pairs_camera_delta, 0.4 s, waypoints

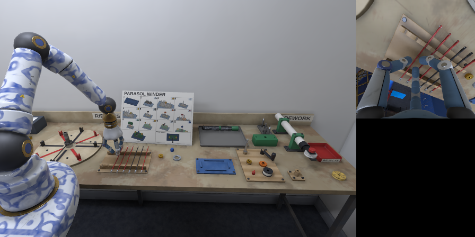R -309 162 986, 0 87 49, 100 -1 2, 19, tips 0 -18 146, 15 9 146, -15 9 146. Base. Camera 681, -1 -87 -49

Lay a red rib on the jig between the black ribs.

position x=+7 y=+29 z=+13 rotation rx=+0.1 ry=+2.9 rz=+1.0 grip=+1 thumb thumb_x=+0 thumb_y=+0 thumb_z=+0 index index_x=+0 index_y=+0 index_z=+0 middle middle_x=+0 middle_y=+0 middle_z=+0 | base forward=+0 left=+0 turn_left=+0.0
